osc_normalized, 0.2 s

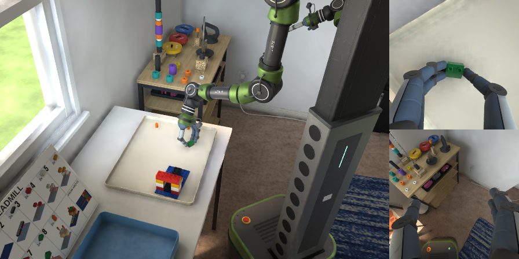R 512 -273 362, 72 1 -69, 1 -100 0, 126, tips 0 -75 146, 12 74 147, -12 74 147. L 296 428 24, -15 -8 -98, -32 95 -3, 29, tips 0 24 145, 12 -21 147, -12 -22 147. Base. Camera -880 1024 1166, 69 -36 -63, -44 -90 4

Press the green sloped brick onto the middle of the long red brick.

[0.000, 0.000, 0.000, 0.000, 0.000, 0.000, -1.00, 0.000, 0.000, 0.000, 0.000, 0.000, 0.000, 0.000, 0.000, 0.000, 0.000, 0.000, 0.000, 0.000, 0.000, 0.000, 0.83, 0.000, -0.123, -0.059, 0.000, 0.101, -0.038, 0.000, 0.093, -0.034, 0.000, 0.000, 0.000]
